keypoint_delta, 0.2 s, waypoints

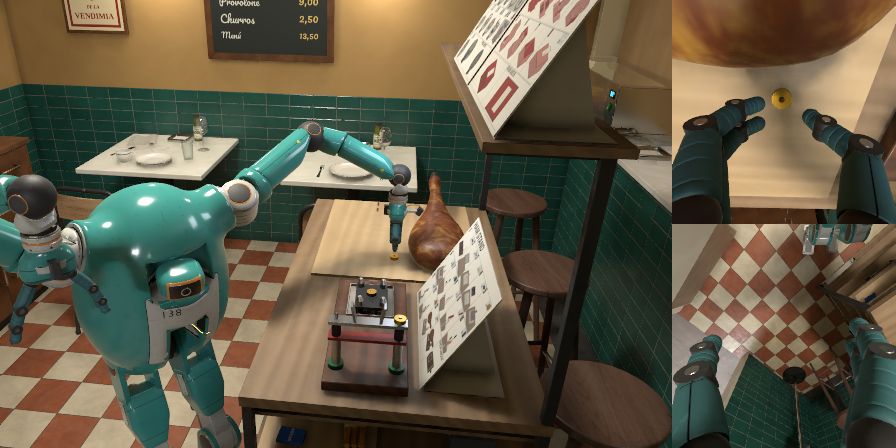R -484 573 816, 0 100 0, 72 0 69, 126, tips 0 -75 146, 12 74 147, -12 74 147. L 205 814 1603, 0 100 -1, -12 -1 -99, 38, tips 0 28 145, 12 -27 146, -12 -27 146. Base. Camera 1767, 1 42 91, 100 -1 0

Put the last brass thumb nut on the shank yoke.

R500500500i500500500m500500500 L500512500501500505499500496t500498499i500502500m500502500
